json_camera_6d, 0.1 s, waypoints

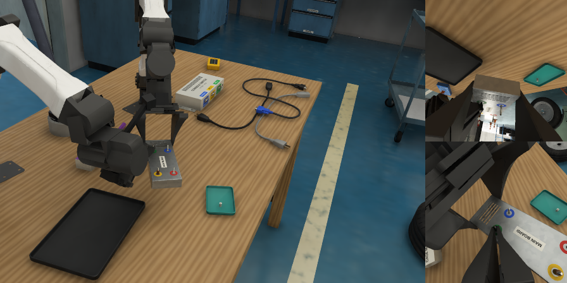R -141 16 879, 32 21 92, 85 36 -38, 5. L -132 3 934, 2 100 4, 96 -3 27, 64. Camera 635, 8 -84 -53
{"right": {"position": [-0.141, 0.016, 0.879], "rotation": [0.410, -0.910, 0.067, 0.853, 0.356, -0.381], "gripper": 0.005}, "left": {"position": [-0.132, 0.003, 0.934], "rotation": [-0.268, -0.031, 0.963, 0.963, -0.034, 0.267], "gripper": 0.064}}

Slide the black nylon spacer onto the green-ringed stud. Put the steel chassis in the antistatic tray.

{"right": {"position": [-0.141, 0.015, 0.879], "rotation": [0.409, -0.910, 0.065, 0.853, 0.356, -0.382], "gripper": 0.015}, "left": {"position": [-0.132, 0.002, 0.933], "rotation": [-0.268, -0.028, 0.963, 0.963, -0.035, 0.267], "gripper": 0.053}}
